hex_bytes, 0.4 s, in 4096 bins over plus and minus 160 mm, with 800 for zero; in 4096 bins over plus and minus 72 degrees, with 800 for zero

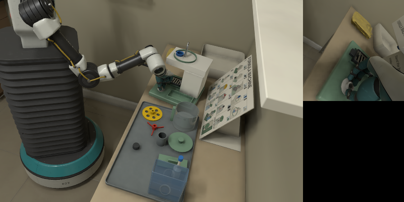R 146 821 1030, 11 99 -6, 45 0 89, 15, tips 15 29 125, 24 63 125, 6 56 125, -10 40 62, -21 39 56. Base. Camera 1633, 7 67 74, 99 -11 0

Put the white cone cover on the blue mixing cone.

800800800800800800CA77FC79580D80886280D80285280D8017FF80D7FC7F7817800800800
